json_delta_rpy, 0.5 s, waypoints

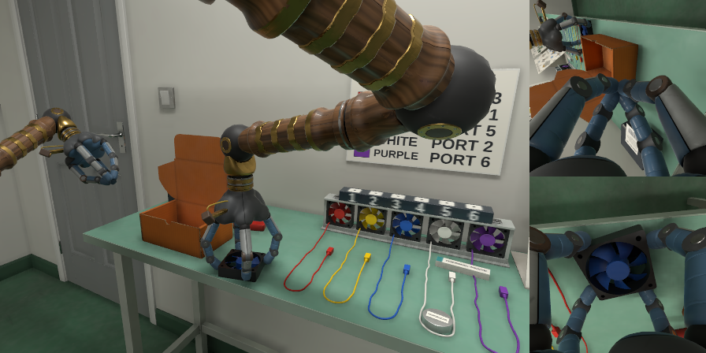R 551 -113 26, 0 -1 -100, 77 63 -1, 100, tips 0 -59 179, 60 0 179, 1 60 179, -59 0 179. L 564 365 168, -1 -82 -57, -70 41 -58, 1, tips 0 12 178, 13 2 179, 0 -9 178, -13 2 179. Base. Camera -36 -491 416, 85 46 -25, 47 -88 0

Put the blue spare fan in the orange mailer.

{"right": {"position": {"x": 1.1, "y": 6.1, "z": 40.6}, "grip": 0.43, "thumb": {"thumb_x": 0.0, "thumb_y": 11.8, "thumb_z": -2.8}, "index": {"index_x": -18.0, "index_y": 0.0, "index_z": -4.0}, "middle": {"middle_x": -1.9, "middle_y": -18.0, "middle_z": -4.0}, "ring": {"ring_x": 17.6, "ring_y": -0.6, "ring_z": -4.5}}, "left": {"position": {"x": -0.1, "y": -0.1, "z": 0.1}, "grip": 0.00, "thumb": {"thumb_x": 0.0, "thumb_y": -2.0, "thumb_z": -1.4}, "index": {"index_x": -4.6, "index_y": 0.1, "index_z": -2.7}, "middle": {"middle_x": -0.1, "middle_y": 3.4, "middle_z": -1.5}, "ring": {"ring_x": 4.0, "ring_y": 1.0, "ring_z": -2.0}}, "base": {"forward": 0.1, "left": 0.0, "turn_left": 0.0}}
